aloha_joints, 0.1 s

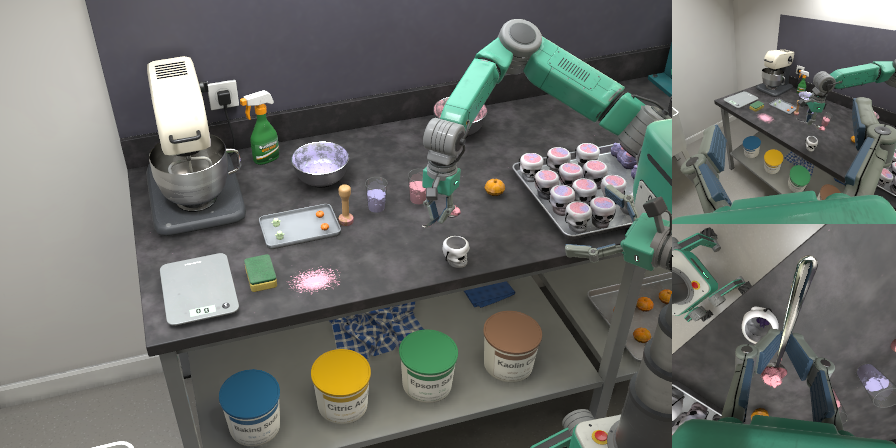R joints 123 45 54 103 110 72 2, 513 -298 153, 3 3 -100, 72 -70 0, 8. L joints 146 70 67 141 65 18 80, 396 145 466, 60 -80 -7, -73 -58 35, 116. Torso joints 363. Base. Camera 977 1113 1322, -12 -77 -63, -98 19 -4
[2.543, 1.215, 1.170, 2.452, 1.141, 0.312, 1.390, 1.00, 2.152, 0.781, 0.938, 1.794, 1.926, 1.258, 0.038, 0.07, 0.363, 0.000, 0.000, 0.000]

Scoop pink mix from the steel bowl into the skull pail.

[2.547, 1.215, 1.168, 2.451, 1.148, 0.311, 1.384, 1.00, 2.099, 0.663, 0.991, 1.729, 1.947, 1.236, 0.070, 0.00, 0.362, 0.000, 0.000, 0.000]
